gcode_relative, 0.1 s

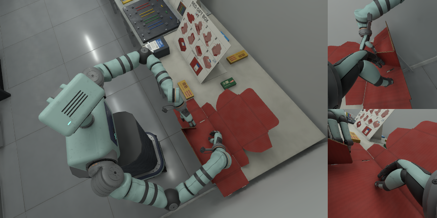R 565 -151 867, -19 39 -90, 74 66 13, 11, tips 13 28 104, 18 52 105, 3 52 105. L 466 -44 893, -1 -12 -99, -49 87 -10, 43, tips 13 -11 105, 17 -67 105, 3 -68 105. Base. Camera 350 -337 1859, 1 40 -92, 95 -29 -11

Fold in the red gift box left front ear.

T1 G91 G1 X0.0 Y0.0 Z0.0 A0.0 B0.0 C0.0 S18.6
T1 M100 (thumb) 0.1 -1.2 0.0
T2 G91 G1 X-4.5 Y-8.0 Z-1.9 A1.2 B-1.3 C-5.1 S43.5
